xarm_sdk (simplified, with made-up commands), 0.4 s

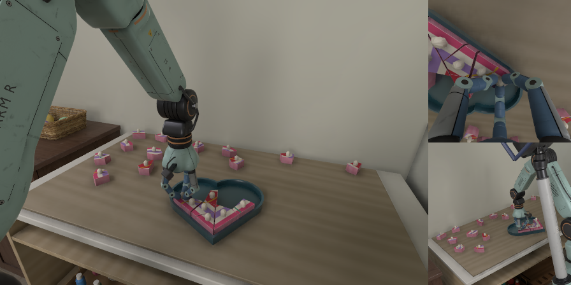R 423 -21 55, 0 -1 -100, 40 92 -1, 8, tips 0 -12 143, 11 6 143, -10 6 143. Base. Camera -73 -270 452, 87 28 -40, 32 -95 2
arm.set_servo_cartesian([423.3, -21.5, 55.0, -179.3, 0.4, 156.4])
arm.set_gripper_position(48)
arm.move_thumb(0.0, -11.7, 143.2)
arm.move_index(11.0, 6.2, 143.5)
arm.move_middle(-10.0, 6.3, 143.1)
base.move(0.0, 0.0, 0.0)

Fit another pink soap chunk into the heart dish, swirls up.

arm.set_servo_cartesian([421.7, -20.8, 55.5, -179.3, 0.2, 156.5])
arm.set_gripper_position(92)
arm.move_thumb(0.0, -16.3, 143.7)
arm.move_index(14.5, 8.6, 144.0)
arm.move_middle(-14.0, 8.8, 143.6)
